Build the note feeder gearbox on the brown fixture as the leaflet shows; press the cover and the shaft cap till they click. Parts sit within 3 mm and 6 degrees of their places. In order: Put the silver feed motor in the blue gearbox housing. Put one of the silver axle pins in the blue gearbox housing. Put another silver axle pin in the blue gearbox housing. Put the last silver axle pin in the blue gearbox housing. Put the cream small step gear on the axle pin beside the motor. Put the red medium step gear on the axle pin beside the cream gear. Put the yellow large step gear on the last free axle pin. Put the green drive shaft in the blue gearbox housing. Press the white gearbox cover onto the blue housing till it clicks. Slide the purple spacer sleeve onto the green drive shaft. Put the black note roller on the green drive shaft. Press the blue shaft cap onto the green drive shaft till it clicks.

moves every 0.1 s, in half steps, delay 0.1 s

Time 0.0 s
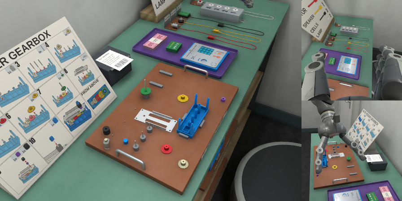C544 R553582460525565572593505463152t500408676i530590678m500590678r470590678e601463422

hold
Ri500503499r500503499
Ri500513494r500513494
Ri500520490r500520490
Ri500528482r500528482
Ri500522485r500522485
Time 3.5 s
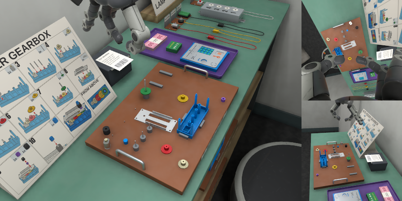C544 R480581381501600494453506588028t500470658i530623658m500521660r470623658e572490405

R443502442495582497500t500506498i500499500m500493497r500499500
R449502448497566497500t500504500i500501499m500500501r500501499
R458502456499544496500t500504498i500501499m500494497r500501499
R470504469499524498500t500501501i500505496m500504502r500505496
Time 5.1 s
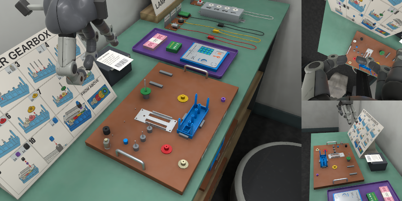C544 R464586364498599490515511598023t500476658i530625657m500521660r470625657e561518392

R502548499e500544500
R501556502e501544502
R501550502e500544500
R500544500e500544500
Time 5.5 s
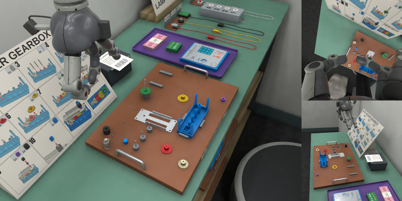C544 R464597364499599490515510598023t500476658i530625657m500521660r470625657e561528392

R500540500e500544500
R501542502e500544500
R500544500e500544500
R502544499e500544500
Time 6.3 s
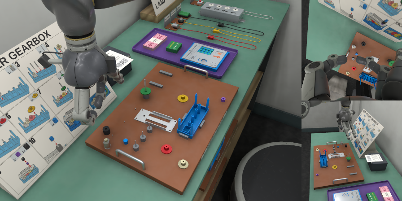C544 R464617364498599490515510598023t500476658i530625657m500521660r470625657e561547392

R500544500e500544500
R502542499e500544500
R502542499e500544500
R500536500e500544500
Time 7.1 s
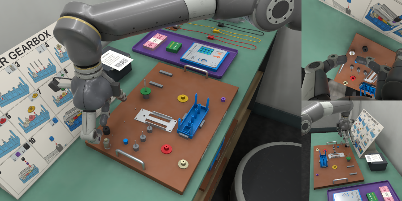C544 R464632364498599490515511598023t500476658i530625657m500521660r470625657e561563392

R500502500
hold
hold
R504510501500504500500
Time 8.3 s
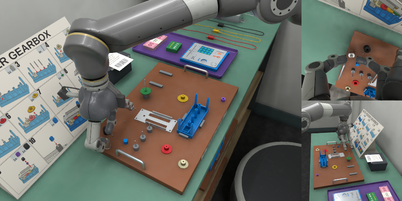C544 R466641363498599490524510597023t500476658i530625657m500521660r470625657e562560393

R500512500
hold
hold
hold
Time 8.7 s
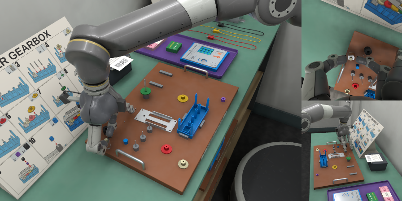C544 R466643363498599490524510597023t500476658i530625657m500521660r470625657e562560393

Rt500506500m500495500
R500500500
Rt500506500m500495500
Rt500504500m500495500
Rt500499500m500499500
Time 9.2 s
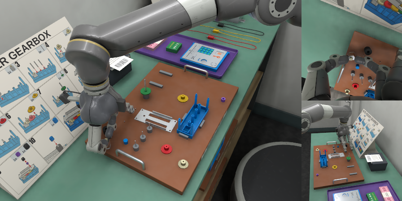C544 R466643363498599490524510597013t500481658i530625657m500517660r470625657e562560393

Rt500500498i500498502m500496498r500498502
Rt500502497i500493506m500494496r500493506
Rm500495497
R500490500t500504498i500492506m500495498r500492506
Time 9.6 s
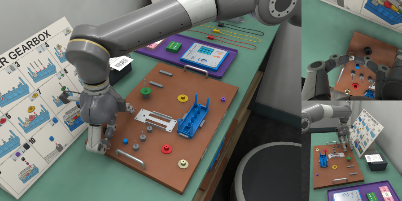C544 R466643363498599490524510597013t500480658i530621660m500515659r470621660e562560393

R502476499500498500500i500492506r500492506
R507462502500490500500i500492506r500492506
R516456504501480502500i500492505r500492505
R526458505500466500500i500492505r500492505
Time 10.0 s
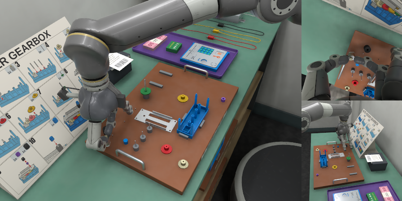C544 R467637364498599490518510598012t500480658i530612667m500516660r470612667e564555394

R537464506502448499500t500504498i500492505r500492505
R545474510502438499500i500492505r500492505
R548480509499436498500i500492505r500492505
R547484511499436498500
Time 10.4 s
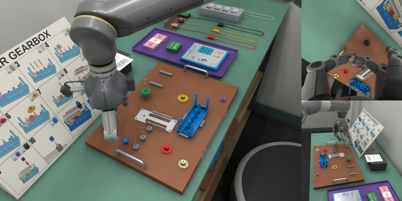C544 R475630365502600490478510597012t500480658i530603673m500516660r470603673e569545398

R546488509502434499500
R548490509502434499500
R548488509502434499500
R546488509501434498500
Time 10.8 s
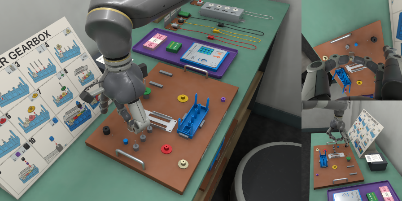C544 R486628367506600493433509574012t500480658i530598675m500516660r470598675e575536402

R546490509501436498500
R546490509500436500500e524468524
R549488511500434500500e524468526
R549488511499434498500
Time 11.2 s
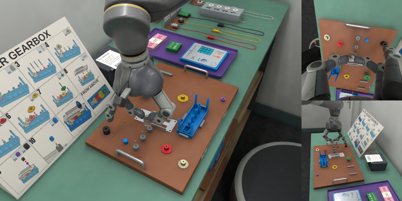C544 R496625369508600497405508531012t500480658i530598675m500516660r470598675e581528406

R546490507499434498500
R546490509502434499500
R549488511502436499500
R548490509500436500500
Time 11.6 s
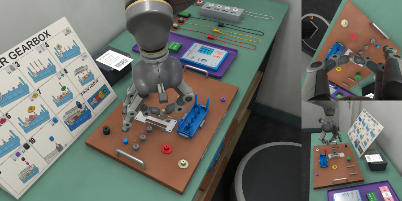C544 R507623371508600502402508480012t500480658i530598675m500516660r470598675e588522410

R546494509500434500500
R544500508500438500500
R542506507499444498500
R531520506499458498500
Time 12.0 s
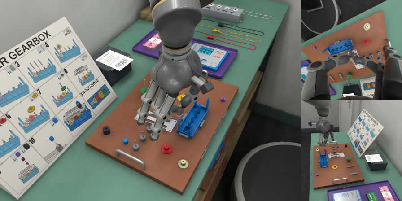C544 R517622373505600505423507436012t500480658i530598675m500516660r470598675e595516413

R518540505500476500500
R509552502502488499500
R502550501
R500534500
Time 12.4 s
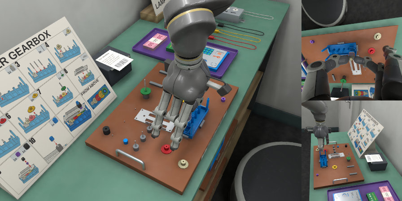C544 R521631373505600506436508423012t500480658i530598675m500516660r470598675e593518414

R502514499
hold
hold
R500498500498500501500
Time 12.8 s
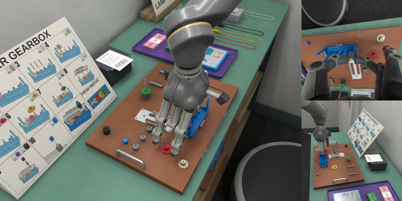C544 R521635373505600506436508424012t500480658i530598675m500516660r470598675e592518414

hold
hold
R499504502500502500500
R499510504500504500500
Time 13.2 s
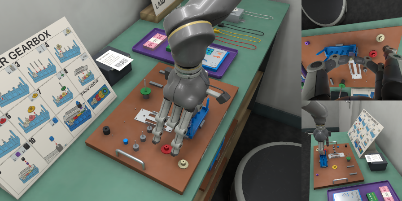C544 R521635373505600506436507424012t500480658i530598675m500516660r470598675e592518414

R499510504500504500500
R501510502
R500510500
R500510500
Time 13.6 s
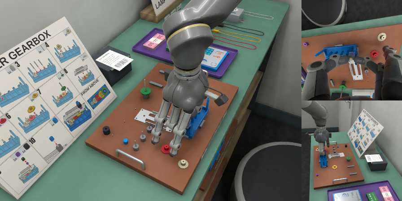C544 R521637374505600505434507425012t500480658i530598675m500516660r470598675e591519414

R500508500
R502508499
R500508500
R500506500
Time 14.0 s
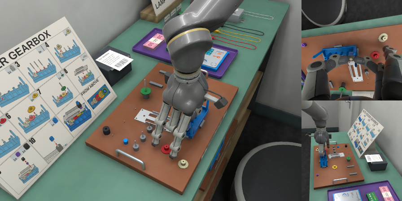C544 R521639374505600506434507425012t500480658i530598675m500516660r470598675e590520414

R501504502
hold
hold
hold
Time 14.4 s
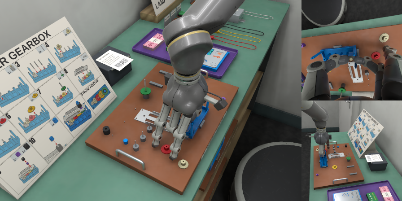C544 R521640374505600505434507425012t500480658i530598675m500516660r470598675e590520414

R502502499
R502506499
R500508500
R501506502
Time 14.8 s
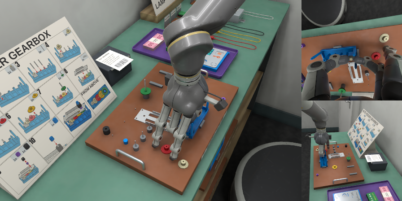C544 R521641374505600506434507425012t500480658i530598675m500516660r470598675e589520414

hold
R500500500
hold
hold
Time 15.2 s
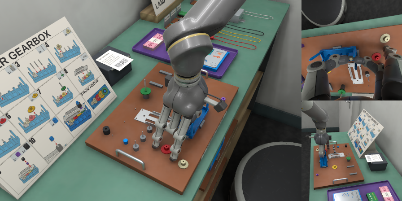C544 R521641374505600505434507425012t500480658i530598675m500516660r470598675e589521414

hold
Rt500503498m500496498
Rt500501499m500499499
Rt500499500m500501500
Rt500497500m500502500
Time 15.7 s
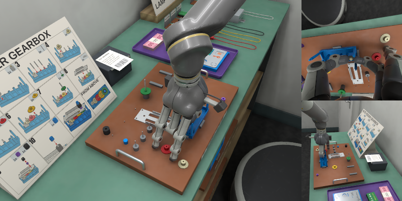C544 R521641374505600506434507425013t500480658i530598675m500516660r470598675e589521414

Rm500503500
Rt500498500i500510494m500503500r500510494
R501496502i500515491r500515491
R501482502i500516490r500516490
